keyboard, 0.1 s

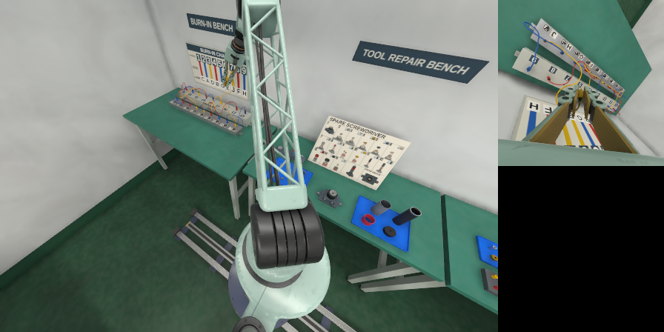R -160 530 1181, -40 89 21, -90 -43 8, 12. Base. Camera 1648, 0 78 63, 100 0 0

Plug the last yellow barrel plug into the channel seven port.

> a1 f4 w8 i2 q2 l3 x12
